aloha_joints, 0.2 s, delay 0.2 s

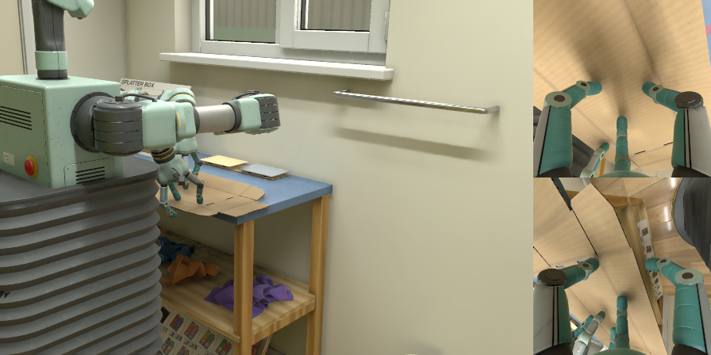R joints 91 12 -104 136 -157 115 139, 368 -23 12, 39 -1 -92, -58 77 -25, 74, tips 0 -45 147, 39 22 147, -39 23 146. L joints 84 29 -85 103 -133 114 35, 485 114 25, 0 0 -100, 100 -1 0, 66, tips 0 41 147, 36 -20 147, -36 -21 147. Torso joints 261. Base. Camera -593 -1152 483, 73 63 -26, 66 -75 2
[1.462, 0.515, -1.486, 1.795, -2.314, 1.985, 0.607, 0.47, 0.000, 0.041, 0.147, 0.036, -0.020, 0.147, -0.036, -0.021, 0.147, 1.586, 0.203, -1.813, 2.377, -2.732, 2.013, 2.420, 0.52, 0.000, -0.045, 0.147, 0.039, 0.022, 0.147, -0.039, 0.023, 0.146, 0.261, 0.000, 0.000, 0.000]

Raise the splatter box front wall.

[1.440, 0.513, -1.490, 1.788, -2.326, 1.969, 0.618, 0.47, 0.000, 0.041, 0.147, 0.036, -0.020, 0.147, -0.036, -0.021, 0.147, 1.587, 0.202, -1.811, 2.374, -2.729, 2.012, 2.418, 0.52, 0.000, -0.045, 0.147, 0.039, 0.022, 0.146, -0.039, 0.023, 0.146, 0.261, 0.000, 0.000, 0.000]
